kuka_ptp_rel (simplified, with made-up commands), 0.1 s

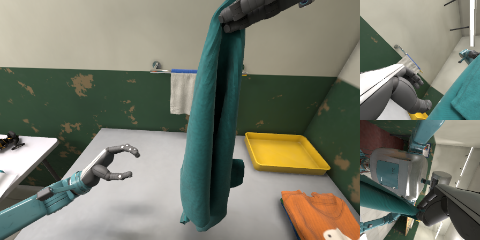R joints 131 21 -94 61 2 106 40, 374 -31 609, -13 82 -56, -99 -16 0, 0, tips 8 44 121, 18 50 124, 3 57 125. L joints 13 58 -34 105 10 41 119, 418 173 271, -8 -99 10, -93 4 -36, 42, tips 16 -18 124, 21 -75 126, 4 -75 125. Torso joints 331. Base. Head 6 36. Camera 147 9 623, 81 8 -58, 10 -99 0

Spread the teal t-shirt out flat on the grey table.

R: PTP_REL {A1 0.05, A2 -0.19, A3 0.06, A4 -0.40, A5 0.05, A6 0.22, A7 0.11}
L: PTP_REL {A1 -1.25, A2 -2.07, A3 1.18, A4 -0.43, A5 0.06, A6 1.44, A7 -3.08}
L: GRIP(42.0)
